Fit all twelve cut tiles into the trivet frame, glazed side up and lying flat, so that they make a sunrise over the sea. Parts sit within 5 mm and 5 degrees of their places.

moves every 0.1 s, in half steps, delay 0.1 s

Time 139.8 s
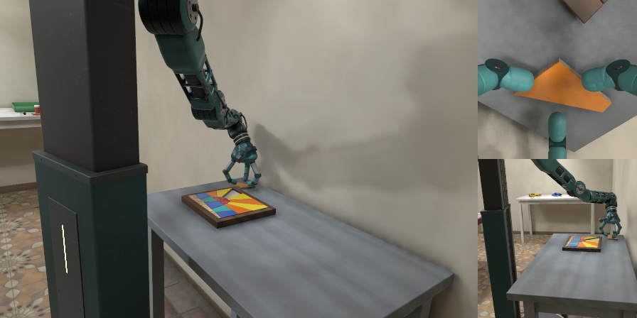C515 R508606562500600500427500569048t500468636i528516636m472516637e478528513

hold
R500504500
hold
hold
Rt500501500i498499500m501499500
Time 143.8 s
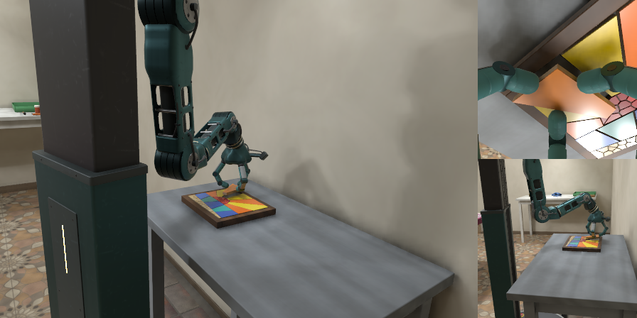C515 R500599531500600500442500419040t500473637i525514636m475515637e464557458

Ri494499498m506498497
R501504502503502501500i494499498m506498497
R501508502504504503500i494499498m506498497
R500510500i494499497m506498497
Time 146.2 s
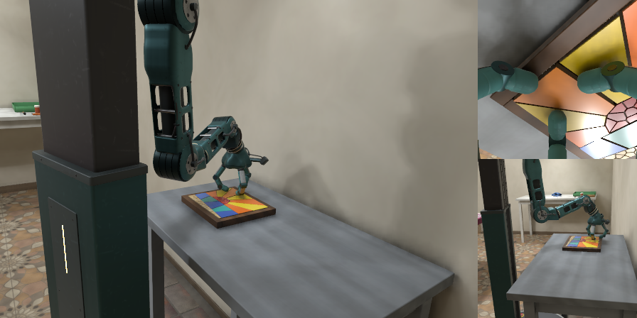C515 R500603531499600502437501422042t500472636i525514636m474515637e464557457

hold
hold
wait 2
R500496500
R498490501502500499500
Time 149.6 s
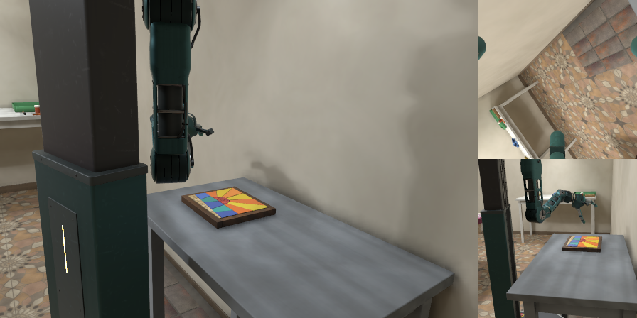C515 R454571563495570571436553444148t500418654i571541653m428541653e461557451

Rt500499499
hold
hold
hold
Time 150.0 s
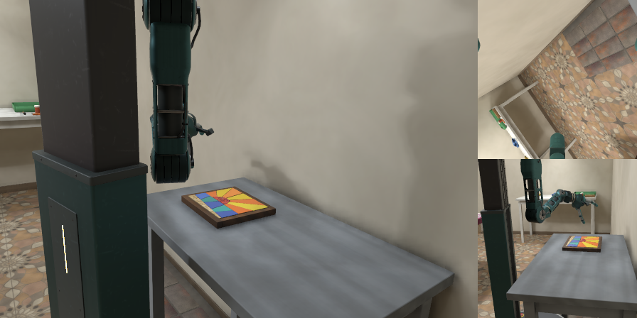C515 R454571563495570571436552444148t500416653i573542653m427542652e461557451

hold
hold
hold
hold
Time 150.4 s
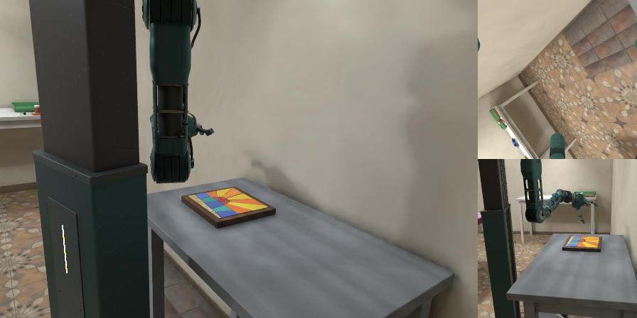C515 R454571563495570571436553444148t500416652i573542653m427542652e461557451

hold
hold
hold
hold
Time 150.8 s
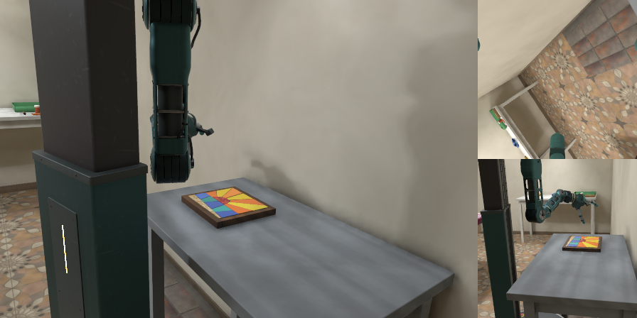C515 R454571563495570571436552444148t500416652i573542653m427542652e461557451

done
